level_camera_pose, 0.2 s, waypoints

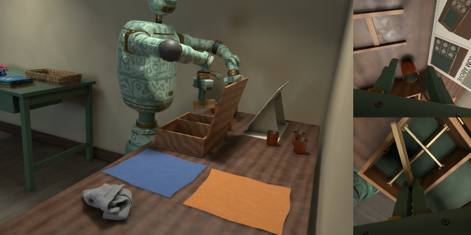R 146 341 1490, 0 100 0, 52 0 -85, 4. L 362 355 1743, 8 91 -40, 71 -33 -62, 46. Base. Camera 516, 2 28 96, 100 -7 0
R536585622500600500552500415004 L591589686508591460571467438046 B500500500

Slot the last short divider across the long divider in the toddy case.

R535586622500600500561500421000 L592589690506596472578477441043
